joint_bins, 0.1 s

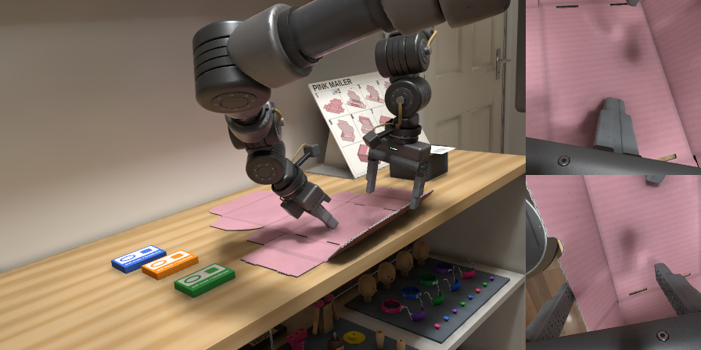R joints 94 3 -123 108 -59 -17 -80, 455 -61 60, 20 1 -98, 98 6 20, 92. L joints 75 20 -110 73 -36 26 -140, 533 48 19, -18 -62 -76, -95 30 -2, 0. Torso joints 796. Base. Camera -101 793 384, 72 -65 -25, -68 -72 -9

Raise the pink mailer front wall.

128 129 129 124 129 136 123 137 128 128 128 128 128 128 128 3 128 128 128 128
